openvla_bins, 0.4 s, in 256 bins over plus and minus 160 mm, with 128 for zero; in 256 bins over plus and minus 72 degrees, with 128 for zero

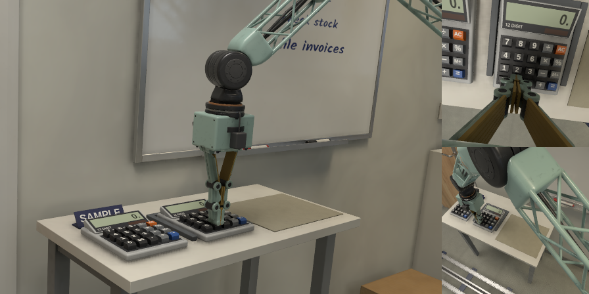R -10 159 1289, -8 98 19, 73 -7 68, 0. Base. Camera 1248, 8 -98 -19

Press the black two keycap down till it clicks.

114 125 143 128 128 128 0 128 128 128
